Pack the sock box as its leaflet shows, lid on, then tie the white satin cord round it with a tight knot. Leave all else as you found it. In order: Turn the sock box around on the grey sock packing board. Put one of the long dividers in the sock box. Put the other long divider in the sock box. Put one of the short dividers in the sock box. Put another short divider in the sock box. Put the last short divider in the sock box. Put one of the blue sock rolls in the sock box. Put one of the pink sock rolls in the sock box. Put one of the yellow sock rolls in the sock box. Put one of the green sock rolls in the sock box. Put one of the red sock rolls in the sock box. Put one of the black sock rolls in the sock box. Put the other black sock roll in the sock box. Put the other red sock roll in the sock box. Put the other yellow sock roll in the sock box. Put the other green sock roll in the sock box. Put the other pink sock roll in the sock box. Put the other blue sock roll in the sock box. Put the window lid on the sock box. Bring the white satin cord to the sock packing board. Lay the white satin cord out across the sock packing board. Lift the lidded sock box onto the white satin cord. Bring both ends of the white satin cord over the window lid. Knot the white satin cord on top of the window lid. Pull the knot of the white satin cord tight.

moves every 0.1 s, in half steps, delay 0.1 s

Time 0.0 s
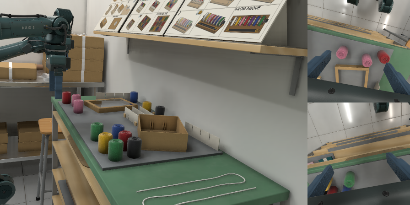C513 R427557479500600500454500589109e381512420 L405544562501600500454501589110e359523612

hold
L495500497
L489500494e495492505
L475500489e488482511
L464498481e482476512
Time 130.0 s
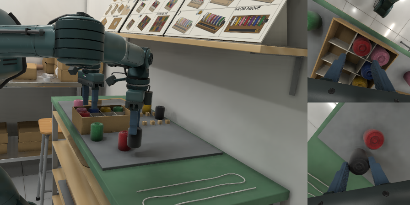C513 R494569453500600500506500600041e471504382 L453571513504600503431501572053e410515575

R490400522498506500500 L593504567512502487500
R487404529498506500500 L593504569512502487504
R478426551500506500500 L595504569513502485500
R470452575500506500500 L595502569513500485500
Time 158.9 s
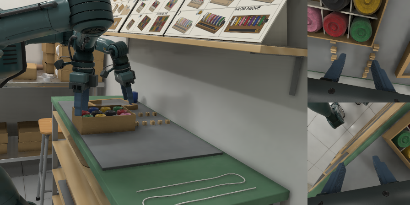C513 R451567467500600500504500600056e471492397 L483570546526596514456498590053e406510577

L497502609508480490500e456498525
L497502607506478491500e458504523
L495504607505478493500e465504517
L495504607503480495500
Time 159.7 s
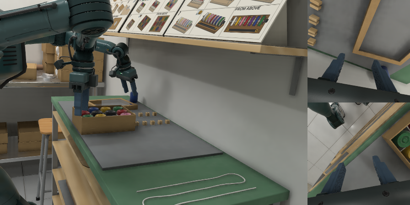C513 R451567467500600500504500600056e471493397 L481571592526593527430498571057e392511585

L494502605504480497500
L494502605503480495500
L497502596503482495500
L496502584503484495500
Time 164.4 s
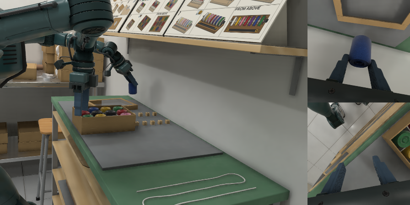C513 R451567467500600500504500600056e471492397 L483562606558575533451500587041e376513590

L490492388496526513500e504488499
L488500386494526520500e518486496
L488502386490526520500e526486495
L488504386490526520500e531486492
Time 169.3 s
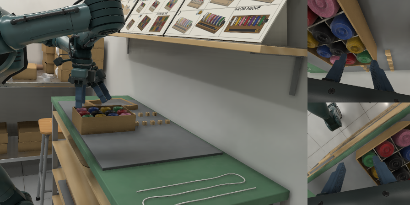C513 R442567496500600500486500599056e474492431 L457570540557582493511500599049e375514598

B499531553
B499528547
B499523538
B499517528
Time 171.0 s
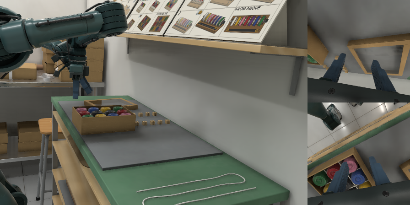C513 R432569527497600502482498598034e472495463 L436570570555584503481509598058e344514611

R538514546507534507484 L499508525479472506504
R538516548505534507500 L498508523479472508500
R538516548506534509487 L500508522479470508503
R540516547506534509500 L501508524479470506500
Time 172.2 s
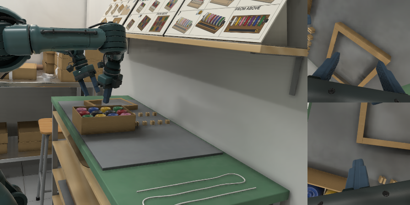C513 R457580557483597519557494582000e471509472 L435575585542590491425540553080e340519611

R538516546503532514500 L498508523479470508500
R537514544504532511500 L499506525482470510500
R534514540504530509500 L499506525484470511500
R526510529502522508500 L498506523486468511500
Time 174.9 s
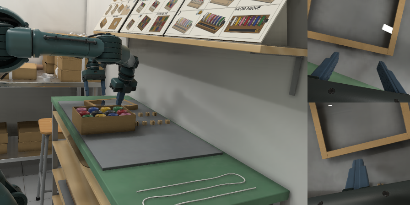C513 R466584569479594527579500562000e468516480 L435582610521594473421500439080e350522609

hold
hold
hold
R498510502 L504508501
R497520507 L509518502
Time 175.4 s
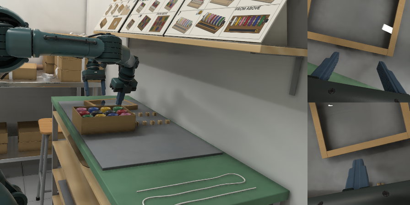C513 R467584568479594527579500562000e468516480 L435582609521594473421500439080e350522609

R496532509500498498500 L513530502
R494538511 L515534501500498502500
R493530514500498500500 L514524497
R493516514 L513512493500500500500
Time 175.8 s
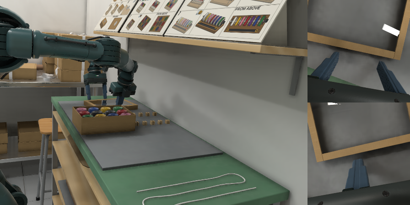C513 R466590570479594527578500562000e466520483 L437587610521594473421500438080e353524607

R490506512 L511504492
R490500512 L510500488
R492500512 L508500488
R487498515 L511498486
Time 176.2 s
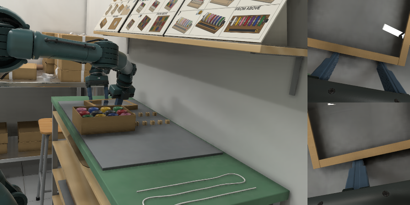C513 R464592572479594526578500563000e465521485 L439589609520594473421500438080e356525607

hold
L511496484
hold
L511498484
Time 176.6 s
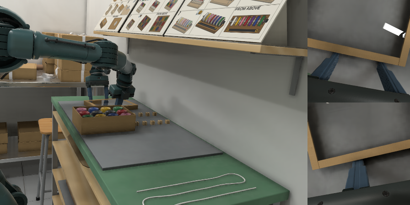C513 R465592573480595525578500562000e464521486 L439589609520595475422500438080e356525606

hold
R481496516 L515498481
R479496518 L516496476
R479486518 L516486476
R477472519 L516472476
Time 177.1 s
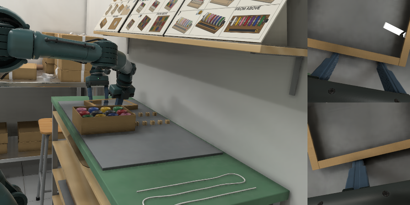C513 R465592573481595525579500562000e464521487 L439589609519595475422499438080e356524606

R477452519 L516454476
R476440515 L517442474
R477438507 L518438468
R476444494 L520444455
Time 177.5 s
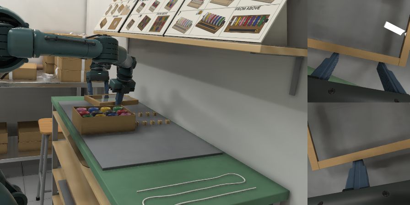C513 R465584573481595524579499562000e465517486 L439581609519595476422499438080e356521607

R478462470505500505500e524468456 L523462430493506495500
R479478445505502505500 L524478407493508495500
R478488431507504507500 L526488393493508495500e515490495
R480490429507504507500 L527490389495508493500
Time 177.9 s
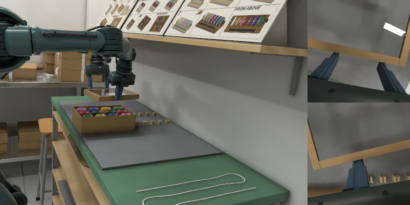C513 R465577561482595524580499560000e472508471 L441574598518595475420499440080e356517607

R480490429507504507500 L525488389493508493500
R478490431507504505500 L525490389493508495500
R480488433507502505500 L525490389493508495500
R480488433507502507500 L525490389
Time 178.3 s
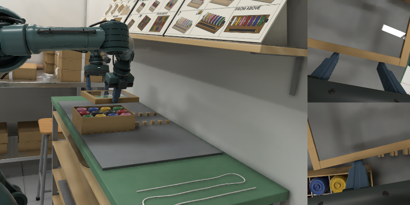C513 R466576544484595526583499556000e476506456 L443573582517595475418500443080e359516606

R480488433507504507500 L524490387491506494500
R480490433507504505500 L524488387491508494500
R482490432507502505500 L524488385491508494500
R482490432507502505500e488500417 L524488385491506494500
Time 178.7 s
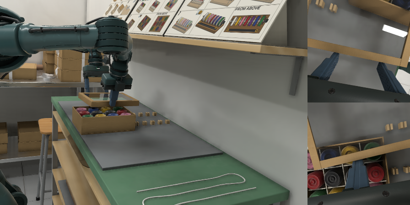C513 R466574526485595526585499553000e476505437 L445571565515596475415499447080e365515603

R483490434507504507500e482498418 L524490385491506494500
R483490436509504506500 L522490386491506494500
R486490438509504504500 L523490387491506494500
R485490446509502504500 L522490394491506494500
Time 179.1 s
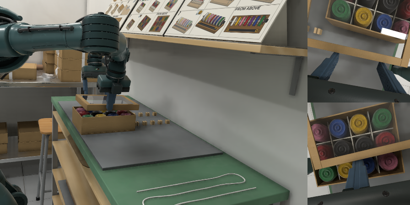C513 R466573505485595526587500549000e470506413 L447570545514596474413499451080e376514596

R485494466509500504500 L517494413
R484496489509500504500 L515496434489502494500
R483496507 L513496453
hold
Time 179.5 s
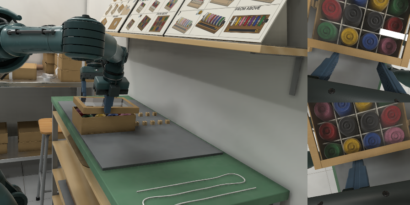C513 R467573494486596526588500547000e467508405 L449570536513596474412499453080e380513593

hold
hold
R483496520515498503500 L509492462494498491500
R481496516521498502500 L506488458498498490500
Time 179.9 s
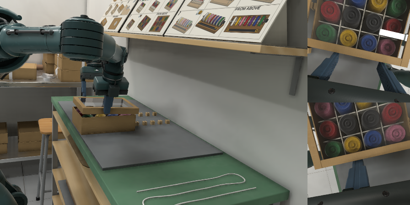C513 R466573494486595527588499547000e466508404 L449570535513596475411500454080e381513593

R480496512522496500500 L506484456502498489500
R478498513522496500500 L506486456502500491500e515480485
R481504518 L507496462e514492487
R484508522 L508508466e509504492
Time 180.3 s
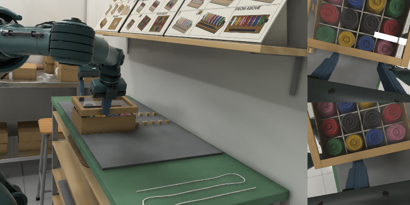C513 R466574491488593534588494547000e462510398 L448568533515597483411506454080e382508591

R485506527 L511510471e507512495
R485500529 L511504473
R486496531 L512500477
R486496533 L512500477
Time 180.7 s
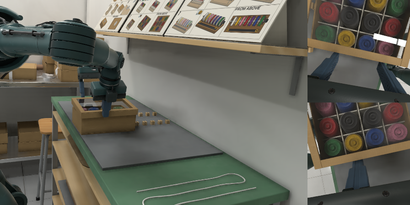C513 R466575492488593534588494547000e463510399 L448569533515597483412506454080e382509591

R488494533509498504500 L514502477
R488494531507498505500 L514504477487498494500
R485496529505498505500 L511508475485498495500
R485498527503498505500 L511510473482500493500
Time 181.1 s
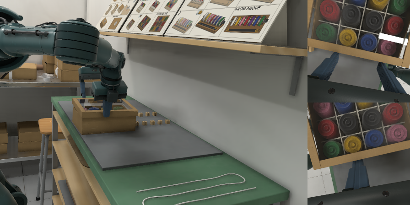C513 R466576494488594533588495547000e464510401 L448570535515597481412505453080e382510592

R485498525503498505500 L511512471480500494500
R485500525501498506500 L510512469481500496500
R485504525 L510514469483500495500
R484510524 L510514467
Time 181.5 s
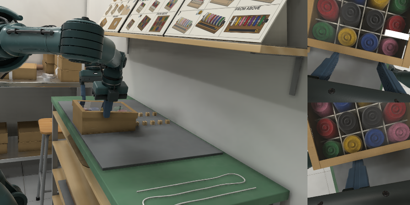C513 R466577494487595527588499547000e467509405 L448574535514596475412501453080e380514593

R484514524509498502500 L510514467
R484514524 L510512467
L510506467
L510500467
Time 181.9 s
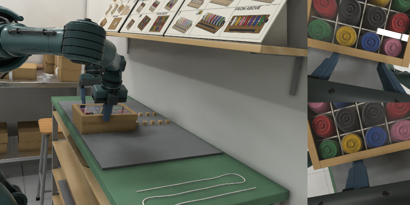C513 R466580494487596526588499547000e467509406 L448577535515596475412501453080e380516593

R486496523
hold
R486496521 L510496469
R489494514 L506496476
R495494503 L500494488
R500494492509498504500 L495494503
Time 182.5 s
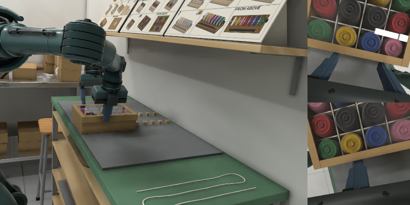C513 R466580494487595527588499547000e467510405 L448577535515595474412501453080e380516593

R506492478 L489490516
R511474473 L489474525
R510456478 L491456524
R507456484 L493456518
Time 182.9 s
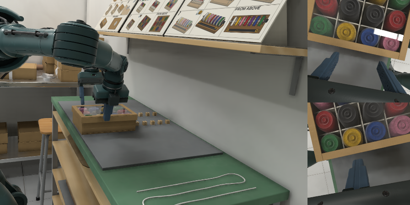C513 R468576490485594531588498548000e462511399 L446573539517594471412501453080e374514597

R504466489 L494466511
R501482494 L497482507
L498494502
R500500500
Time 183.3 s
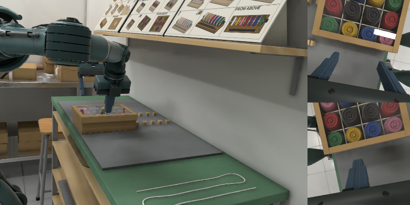C513 R468570488485594531588498548000e461510397 L445567541517594470412501453080e373512598

hold
hold
B500496498
B499491494
B498484490
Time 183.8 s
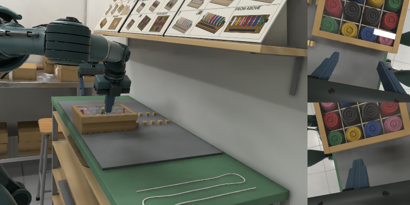C513 R469570487485594530588498548000e461510396 L446567540517594470411501454080e374512598

B497479487
B497474484
B497470481
B496467479
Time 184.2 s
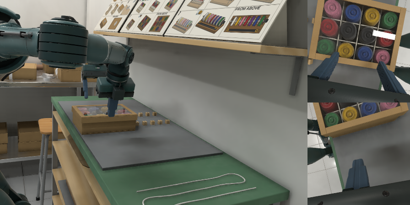C513 R475570471487594531590498543000e463510381 L455567525515594469409501458080e386512587

B496465478
B496465478
B496466479
B496468480
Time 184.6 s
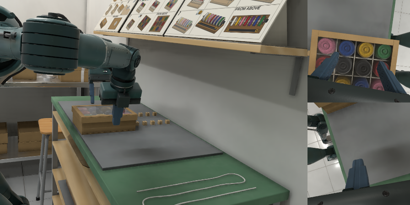C513 R482570450489594532593498537000e464510361 L465567505513594469407501464080e400512571

B496471482
B497475485
B498480488
B499487491
